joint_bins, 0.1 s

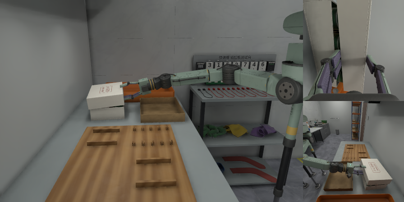R joints 75 91 -100 67 -15 13 15, 937 -411 120, 97 7 -22, 22 7 97, 61. Torso joints 585. Base. Camera 838 803 440, -4 -95 -30, -100 5 -1

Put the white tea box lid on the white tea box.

128 128 128 127 128 129 128 110 128 128 128 128
